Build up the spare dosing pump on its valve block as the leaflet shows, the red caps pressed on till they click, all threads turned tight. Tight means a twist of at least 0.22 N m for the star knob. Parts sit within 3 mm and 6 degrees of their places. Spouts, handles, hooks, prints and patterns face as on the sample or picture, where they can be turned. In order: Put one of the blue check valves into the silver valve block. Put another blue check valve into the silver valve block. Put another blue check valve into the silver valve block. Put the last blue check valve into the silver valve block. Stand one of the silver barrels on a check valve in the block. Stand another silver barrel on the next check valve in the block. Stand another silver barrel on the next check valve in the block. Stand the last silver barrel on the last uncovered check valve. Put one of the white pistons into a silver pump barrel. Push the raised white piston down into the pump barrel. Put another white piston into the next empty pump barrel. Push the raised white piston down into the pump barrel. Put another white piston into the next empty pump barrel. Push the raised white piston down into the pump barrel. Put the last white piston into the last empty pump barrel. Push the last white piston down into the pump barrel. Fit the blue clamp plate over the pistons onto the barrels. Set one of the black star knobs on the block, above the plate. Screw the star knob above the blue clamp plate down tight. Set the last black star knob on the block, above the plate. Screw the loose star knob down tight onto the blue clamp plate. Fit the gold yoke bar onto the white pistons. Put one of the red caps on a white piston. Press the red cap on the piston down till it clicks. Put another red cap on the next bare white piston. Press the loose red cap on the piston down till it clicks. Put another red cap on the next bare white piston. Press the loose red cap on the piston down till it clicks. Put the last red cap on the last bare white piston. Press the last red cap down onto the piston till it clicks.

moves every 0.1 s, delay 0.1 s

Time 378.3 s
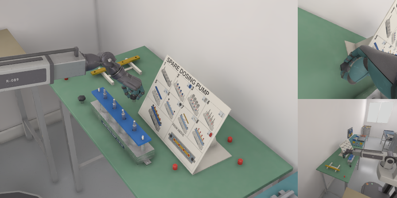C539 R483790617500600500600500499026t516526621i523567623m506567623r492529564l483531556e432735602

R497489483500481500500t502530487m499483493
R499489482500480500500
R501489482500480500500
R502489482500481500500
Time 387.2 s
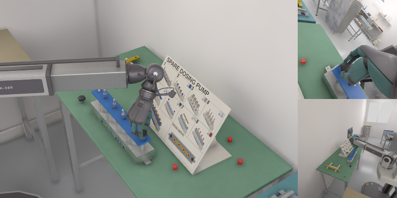C539 R495769536500600500448500415030t516523621i523569623m507568623r492529564l482531556e482718561

R501500501500494500500t500499500i500501500m501500500r501500500l501500500
R501500500500483500500t500497500i500503500m500502500
R501500500500470499500t500495500i500507500m500507500r500500503l500500502
R501500500500459499500i500507500m499508499l500500508
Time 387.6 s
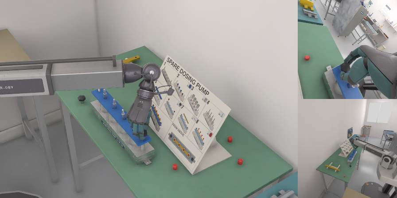C539 R496769536500600501464500407034t516522621i523571623m507570623r493529564l483531556e479718561

R500500500499451500500t500498500i500504500m500505500r499501509l500500510
R500500500499447500500l500501510
R500500501500447499500i500499500l500501505
R501500501500447499500m500499500r500501503l500501504
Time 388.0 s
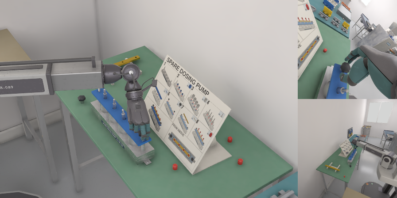C539 R496769536499600500544501410043t516519621i523576623m507576623r492530574l482531566e456718558

R501500500500447499500r500501503
R500500500500447499500
R500500500500447499500r500501502l500501502
R501500500501447499500l500501502
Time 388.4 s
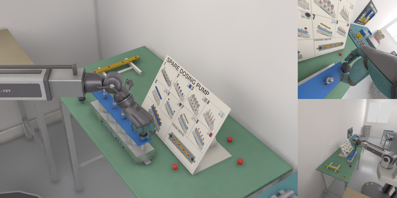C539 R496769537498600499595501469042t516519621i523576623m507576623r492531577l482532569e444718543

R501500500501447499500
R501500500501447499500
R501500500501447500500l500500501
R501499500501447500500
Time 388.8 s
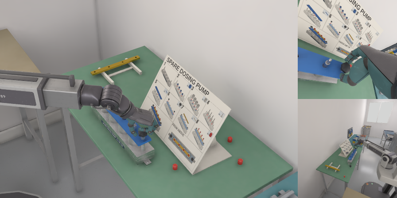C539 R496769537499600499593501537042t516519621i523576623m507576623r492531578l482533570e446718530

R501499501501446500500
R501500501501446500500
R501500501501447501500
R500500500501447501500
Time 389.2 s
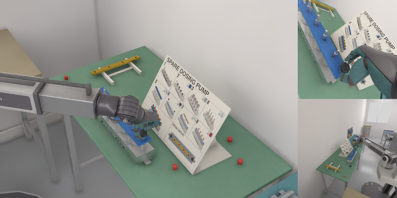C539 R496769537501600499539501592042t516519621i523576623m507576623r492531578l482533570e461718518

R500500500500447501500
R501500500500452502500
R501499501500460502500
R500499501500476502500
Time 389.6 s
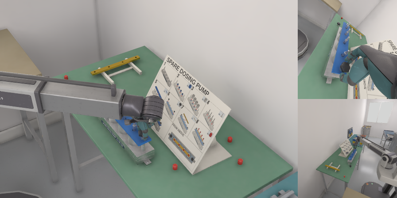C539 R496769537501600500461501592042t516519621i523576623m507576623r492531578l482533570e485718518

R500499501500491501500
hold
hold
R500500501500501501500t499501500m499499500
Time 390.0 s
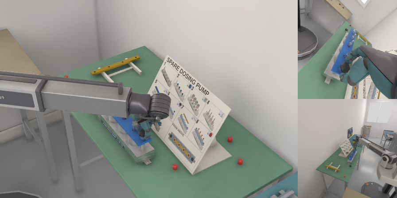C539 R496769537501600500454500589042t516519621i523576623m507576623r492531578l482533570e487718519

Rt499504500i500496500m499495500
R501500500500503500500t500508500i500492500m500492500
R501500500500507500500t500510500i500490500m500496500
R500500500500518500500t500503500i500496500m500495500
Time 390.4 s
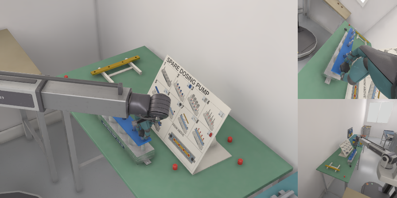C539 R496769537500600500459500591031t515524622i523569623m506569623r492531578l482533570e486718518

R500500501500530500500t500499500i501500500m500499500
R500500501500541500500t503513496i499494498m500493498r500499498l501499499
R500500500500549500500t505528490i498487497m500488495r500499496l501499496
R500500500501553499500t506536484i498482495m499483492l502499496
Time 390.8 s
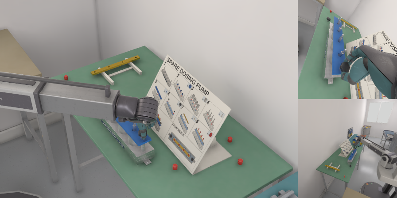C539 R496769537499600499515501599027t514525621i524568622m506567622r492531577l482532569e472718515

R500500501501553499500t505534485m499484493r500499496l502499496
R500500501500553499500t506535485i498482495m499483493r500499496l502500496
R500500501500554499500i497482495r500499496l501499496
R500500501500554499500r500499496l501499496
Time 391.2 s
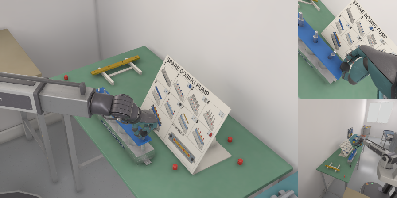C539 R496769536499600500575501566026t512526621i525567622m506567622r492530573l484531564e456718519

R500500501500553500500r500499496l500499496
R500500502500553500500r500499496
R501500502499553499500r500499496l500500498
R501500502499553499500r500499496l500501498
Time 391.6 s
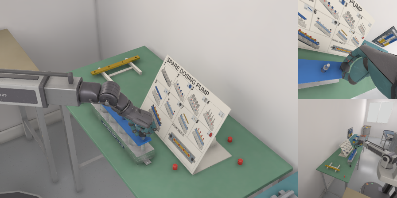C539 R496769536499600501599501483026t512526621i524567623m506567622r492528568l483530559e443718539

R501500502499553500500
R501500501499554500500
R501500501499554500500t509534485r500500497l500500499
R501500501499554501500
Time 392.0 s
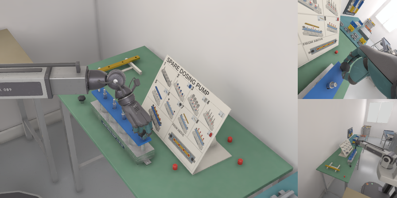C539 R495769536500600501565501424026t512526621i524567623m506567622r492528566l483531557e448718552

R502500501500554501500
R502500501500553501500
R502500501500553501500
R502500501499548501500
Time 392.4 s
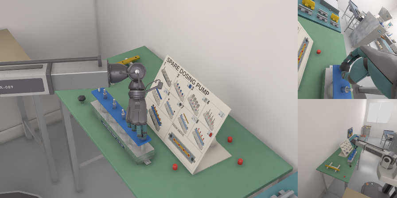C539 R495769536501600501481501402026t513526621i524567623m506566622r492528564l483531556e471718562

R502500501500540502500
R502500500500524502500
R502500500500509501500
hold
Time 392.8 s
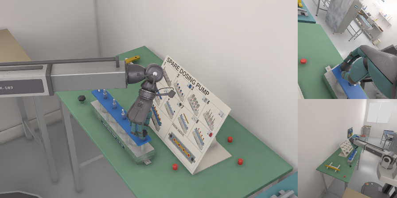C539 R495769536500600500446500416026t513526621i524567623m506567622r492528564l483531556e482718561

hold
Rt506526490i498486496m499487495r500501499
R502500500500499500500t502509498i499495499m500496499
R502500500500497500500t500499500i500501500m500501500r500499500
R502500500500493500500r500499500
R502500500500482500500i500501500m500501500
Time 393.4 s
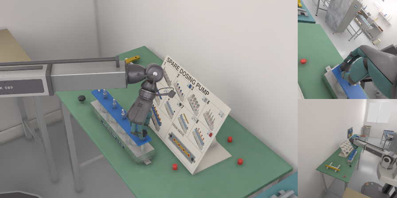C539 R495769536500600500448500414029t513524622i524569623m506568623r493528564l483531556e481718561

R501500500500470500500t500499500
R500500500500459500500t500497500i500502500m500502500
R501500500499451500500t501493500i500506500m501507500r500500503l500500503
R501500500499447500500i500506500m501508500r499502507l500500508
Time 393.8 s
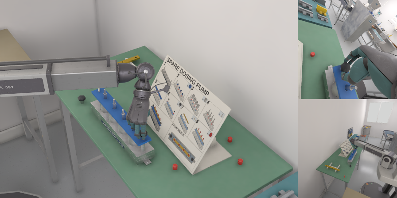C539 R496769536500600501486501401032t513523622i524570623m506570623r493528564l483531556e471718562

R500500501500447499500t501497500m501505500l500500506
R500500501500446499500t501500500i500501500m500501500r499501505l500501509
R500500500500446499500t501501500r500501503
R501500500500447499500r500501503l500501505
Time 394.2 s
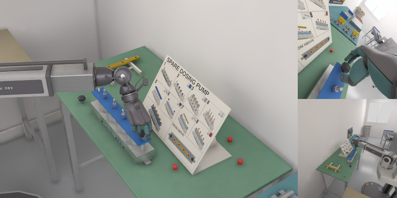C539 R496769536499600500569501428043t514518622i524576623m507576623r492529573l482531565e448718551

R501500500500447499500r500501503l500502504
R501500500501447499500t500501500r499501503l500501502
R501499500501447499500l500501502
R501499500501447499500l500501502
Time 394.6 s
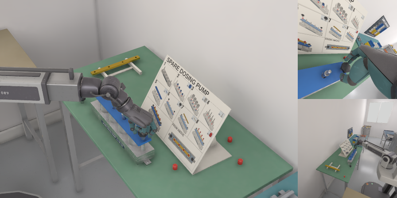C539 R496769536499600499599501489042t515519622i524576623m506576623r492531577l482532569e444718539

R501500501501447500500
R501500501501447500500
R501500501501446500500
R501500501501446501500
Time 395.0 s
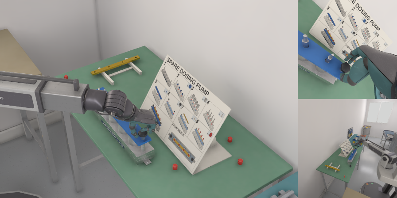C539 R496769537500600499572501570042t515519622i524576623m506576623r491531578l482533570e456718520

R501500501501446501500
R501499500501446501500
R500499500500447502500
R500500501500452502500
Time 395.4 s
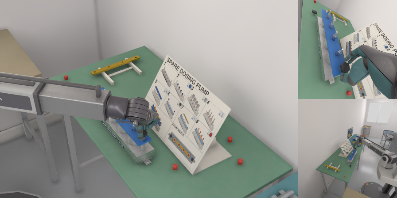C539 R496769537501600500499501600042t515519622i524576623m506576623r491531578l482533570e478718516

R500500501500460502500
R500499501500476501500
R501499501500491501500
hold
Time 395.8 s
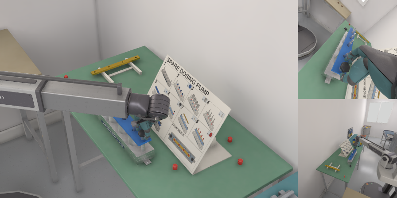C539 R496769537501600500454501589042t515519622i524576623m506576623r491531578l482533570e487718519

hold
R500500501500501501500t500501500i500499500m500499500
R500500501500502501500t500505500i500496500m500495500
R500500500500503500500t500508500i500492500m500492500
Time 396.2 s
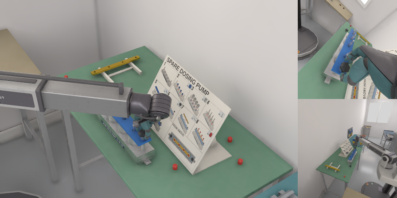C539 R496769537500600500454500589041t515520622i524575623m506575623r491531578l482533570e488718519

R500500500500507500500m500496500
R500500501500518500500t501507498i499498500m500498499r500500498l501500500
R500500501500530500500t503520493i499494498m500493497r501499496l501499497
R500500501500541500500t505532486i498487496m499486494l501499496
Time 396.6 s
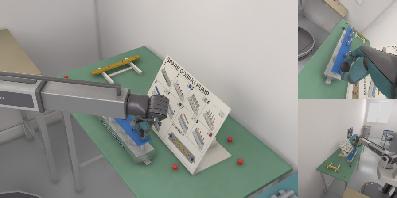C539 R496769537500600500472500596031t513524622i524569623m506570622r491531578l482532570e481718516

R500500501501549500500t506533486i498485496m499486495r500499496l502499496
R500499502501553500500t506534485i498482495m499485494r500499496l502500496
R500499502500554499500i498482496m500486495r500499496l502500496
R500499502500554499500i498483496r500499496l501499496
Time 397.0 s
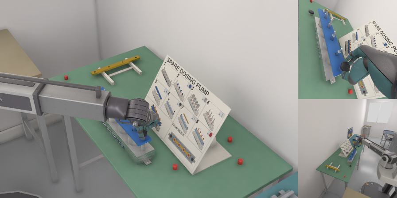C539 R496769536499600500543501590026t513526621i524568622m506567621r492530573l483531564e461718517

R500499502500554499500r500499496l500499496
R501500502500554499500r500499496l500499496
R501500502500554499500t508534485m499485494r500499496
R501500502500554499500r500499496l500500498
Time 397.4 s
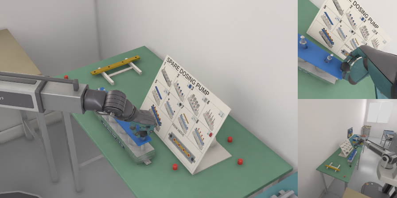C539 R496769536499600500595501532026t511526621i524568623m506567622r492529569l483530559e446718530

R501500501500554499500
R501500501499553500500
R501500501499553500500t509534485i497483495r500501497
R502500501499554500500
